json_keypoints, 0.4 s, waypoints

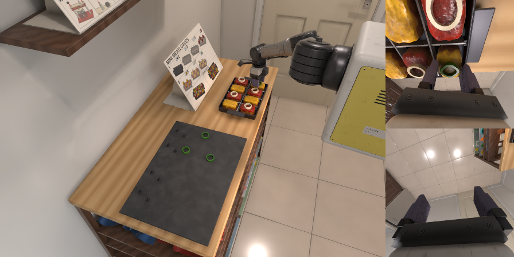R 598 5 520, 0 0 -100, 0 100 0, 94. L 550 502 58, -1 -8 -100, 99 -17 0, 47. Base. Camera -692 188 992, 60 36 -72, 47 -88 -5
{"right": {"points": [597.8, 4.7, 639.8, 597.7, -52.2, 519.8, 597.7, 61.8, 519.8]}, "left": {"points": [552.1, 511.3, 177.5, 583.6, 496.0, 57.9, 517.2, 507.4, 57.9]}, "base": [0.0, 0.0, 0.000]}

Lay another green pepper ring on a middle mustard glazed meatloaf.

{"left": {"points": [522.4, 516.9, 214.2, 557.9, 502.4, 94.3, 482.6, 514.7, 94.8]}, "base": [0.4, 0.0, 0.000]}
